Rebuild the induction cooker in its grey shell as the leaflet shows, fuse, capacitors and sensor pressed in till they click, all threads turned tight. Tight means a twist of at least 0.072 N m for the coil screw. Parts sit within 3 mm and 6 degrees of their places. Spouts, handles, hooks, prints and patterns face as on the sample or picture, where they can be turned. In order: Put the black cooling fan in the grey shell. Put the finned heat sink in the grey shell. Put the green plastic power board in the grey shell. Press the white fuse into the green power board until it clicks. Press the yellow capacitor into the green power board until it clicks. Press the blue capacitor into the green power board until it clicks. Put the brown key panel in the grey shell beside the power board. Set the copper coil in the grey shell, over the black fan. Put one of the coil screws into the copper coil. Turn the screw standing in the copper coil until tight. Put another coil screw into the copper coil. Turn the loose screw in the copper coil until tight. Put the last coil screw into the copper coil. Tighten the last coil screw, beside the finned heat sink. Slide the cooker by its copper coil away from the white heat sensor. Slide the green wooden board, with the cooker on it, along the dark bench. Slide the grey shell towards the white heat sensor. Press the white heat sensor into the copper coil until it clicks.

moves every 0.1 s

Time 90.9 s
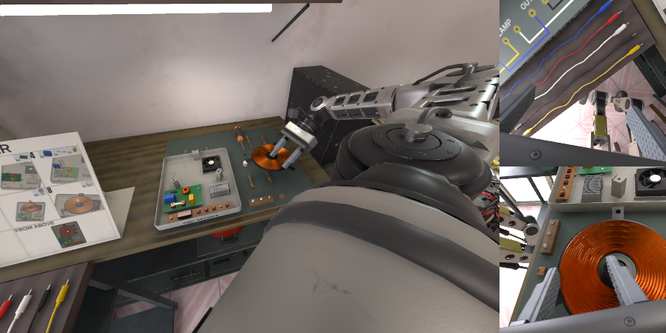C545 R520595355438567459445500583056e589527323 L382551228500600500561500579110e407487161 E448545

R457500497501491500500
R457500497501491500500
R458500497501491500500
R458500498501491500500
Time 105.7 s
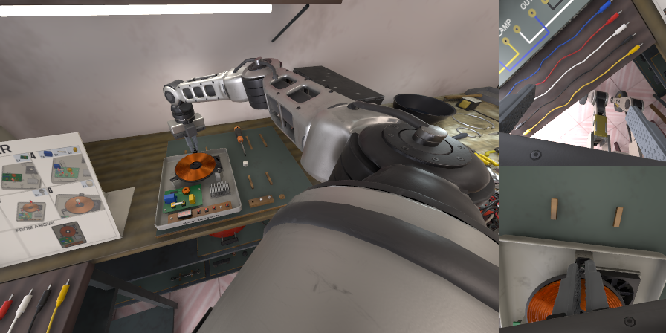C545 R444601378500600500581500558008e506530346 L382551228500600500561500579110e407487161 E448545

hold
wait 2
R500501500
R500503500
R500503500
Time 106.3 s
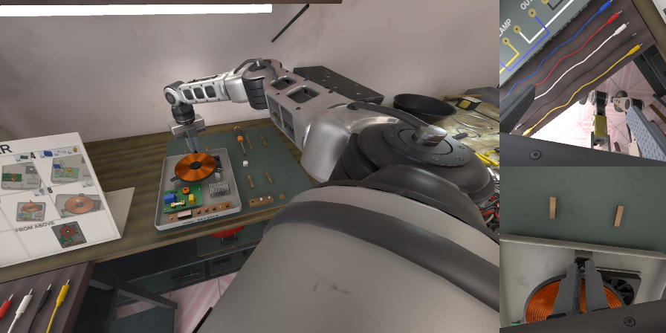C545 R444602378500600500581500558008e506530346 L382551228500600500561500579110e407487161 E448545

R500503500
hold
R500502500
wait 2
R500502500500500500505
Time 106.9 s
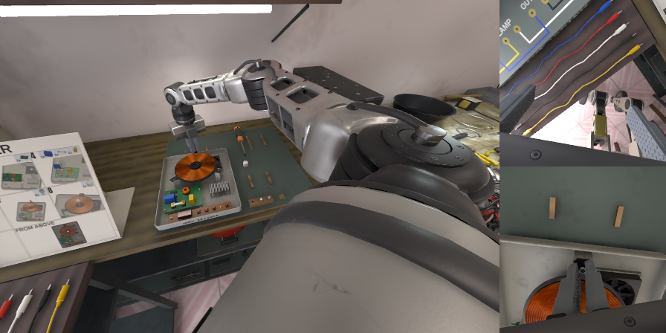C545 R444603378500600500581500558008e506530346 L382551228500600500561500579110e407487161 E448545

hold
hold
hold
hold
hold
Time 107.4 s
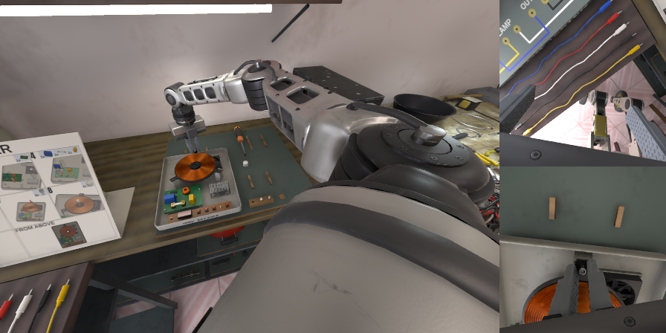C545 R444603378500600500581500558013e506531346 L382551228500600500561500579110e407487161 E448545

R500499500500490500500
R500499500500481500500
R500499500500486500500
hold
